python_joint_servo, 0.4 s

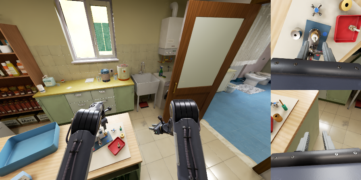R joints -10 47 -39 109 -73 -46 35, 561 -226 140, 64 43 -64, 56 -83 0, 34. L joints -25 60 -44 68 20 62 117, 600 187 163, 0 0 -100, -80 -61 0, 35. Torso joints 522. Base. Camera 63 -12 822, 85 -12 -51, -13 -99 0
right.servo_j([-0.167, 0.828, -0.688, 1.897, -1.267, -0.808, 0.604])
right.gripper.move(0.034)
left.servo_j([-0.440, 1.055, -0.770, 1.183, 0.347, 1.074, 2.047])
left.gripper.move(0.035)
torso.move(0.522)
base.move(0.000, 0.000, 0.000)

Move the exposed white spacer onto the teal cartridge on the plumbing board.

left.servo_j([-0.426, 1.070, -0.765, 1.183, 0.351, 1.057, 2.042])
